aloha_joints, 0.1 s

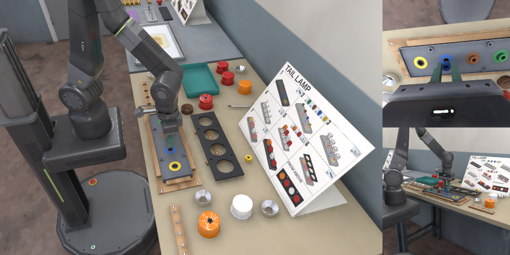R joints 29 24 111 0 45 -29, 331 -228 63, 0 0 -100, 1 100 0, 21. Torso joints 446. Base. Camera 236 -892 760, 18 70 -69, 97 -25 0
[0.511, 0.424, 1.942, -0.006, 0.777, -0.500, 0.19, 0.446, 0.000, 0.000, 0.000]

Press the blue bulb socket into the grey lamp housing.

[0.510, 0.424, 1.943, -0.006, 0.777, -0.499, 0.00, 0.446, 0.000, 0.000, 0.000]
